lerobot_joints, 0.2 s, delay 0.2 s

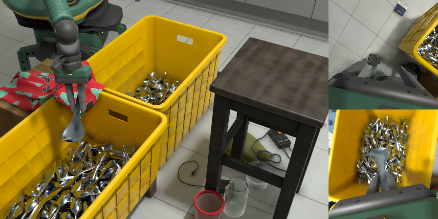R joints 81 57 24 61 -26 52 -145, 284 -793 427, 8 -24 -97, -100 0 -8, 23. L joints 19 12 38 136 -12 36 29, 340 110 438, 0 0 -100, 0 -100 0, 110. Torso joints 132. Base. Camera 698 -1781 1282, -9 76 -64, 99 12 0
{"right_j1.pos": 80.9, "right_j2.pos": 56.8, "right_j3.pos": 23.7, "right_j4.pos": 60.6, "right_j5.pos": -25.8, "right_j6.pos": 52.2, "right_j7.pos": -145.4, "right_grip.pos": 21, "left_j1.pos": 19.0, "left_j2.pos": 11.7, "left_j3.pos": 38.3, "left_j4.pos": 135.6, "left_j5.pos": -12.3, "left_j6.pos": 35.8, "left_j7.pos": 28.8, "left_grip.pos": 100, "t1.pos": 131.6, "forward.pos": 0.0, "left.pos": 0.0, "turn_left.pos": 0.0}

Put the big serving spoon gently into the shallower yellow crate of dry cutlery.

{"right_j1.pos": 79.4, "right_j2.pos": 67.3, "right_j3.pos": 20.6, "right_j4.pos": 59.5, "right_j5.pos": -28.1, "right_j6.pos": 42.0, "right_j7.pos": -143.9, "right_grip.pos": 0, "left_j1.pos": 19.0, "left_j2.pos": 11.7, "left_j3.pos": 38.3, "left_j4.pos": 135.6, "left_j5.pos": -12.3, "left_j6.pos": 35.9, "left_j7.pos": 28.8, "left_grip.pos": 100, "t1.pos": 131.7, "forward.pos": 0.0, "left.pos": -0.1, "turn_left.pos": 0.0}
